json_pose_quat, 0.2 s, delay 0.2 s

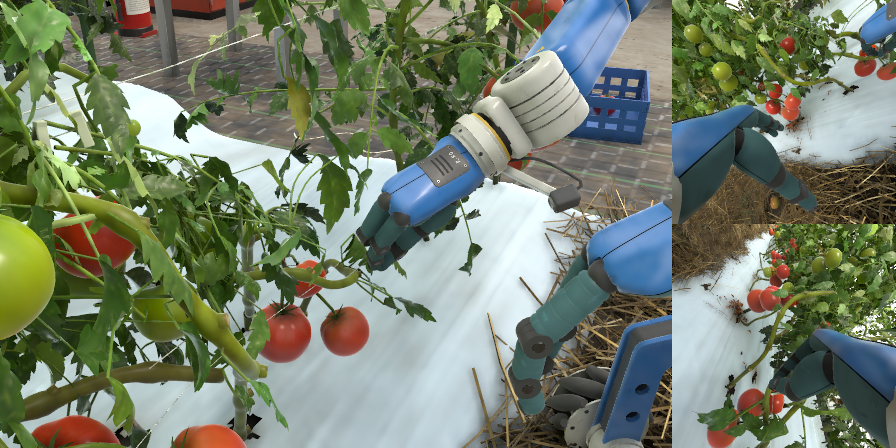R 543 -139 342, 47 -17 -87, 72 65 26, 0, tips 18 37 124, 17 48 123, 6 45 63. L 417 145 439, 0 0 -100, -100 0 0, 96, tips 15 12 123, 21 -106 124, 4 -106 125. Camera 585 436 705, 0 -87 -49, -100 1 -1
{"right": {"position": [0.543, -0.139, 0.342], "rotation": [0.255, 0.420, 0.870, 0.026], "gripper": 0.000, "thumb": [0.018, 0.037, 0.124], "index": [0.017, 0.048, 0.123], "middle": [0.006, 0.045, 0.063]}, "left": {"position": [0.417, 0.145, 0.439], "rotation": [0.000, -0.707, 0.707, 0.001], "gripper": 0.096, "thumb": [0.015, 0.012, 0.123], "index": [0.021, -0.106, 0.124], "middle": [0.004, -0.106, 0.125]}}

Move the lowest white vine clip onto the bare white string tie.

{"right": {"position": [0.551, -0.134, 0.341], "rotation": [0.210, 0.416, 0.884, 0.015], "thumb": [0.021, 0.072, 0.106], "index": [0.022, 0.027, 0.111]}, "left": {"rotation": [0.000, -0.707, 0.707, 0.000]}}
